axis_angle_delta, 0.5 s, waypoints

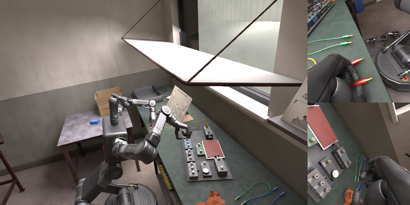R 464 -344 266, -6 -42 -90, 99 -15 0, 14, tips 17 27 106, 17 67 108, 6 44 74, -10 40 66, -22 39 59. L 382 352 -5, -34 -3 -94, -7 100 -1, 2, tips 18 -33 106, 18 -57 107, 7 -44 74, -10 -40 66, -21 -39 59. Base. Camera 98 -1286 1025, 19 89 -42, 96 -27 -13

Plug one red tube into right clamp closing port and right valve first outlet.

right position: 0.1 0.0 0.0; rotation: 0.71 0.70 -0.01 0.1; gripper: 1.4; thumb: 0.0 0.0 0.0; index: 0.0 0.0 0.0; middle: 0.0 0.0 0.0; ring: 0.0 0.0 0.0; little: 0.0 0.0 0.0
left position: -0.1 0.0 1.0; rotation: 0.02 0.91 -0.42 0.2; gripper: 0.1; thumb: 0.3 -2.1 -1.2; index: 0.4 2.0 -1.3; middle: 0.0 0.0 -0.5; ring: 0.0 0.0 -0.5; little: 0.1 -0.1 -0.5
base: 0.0 0.0 0.0
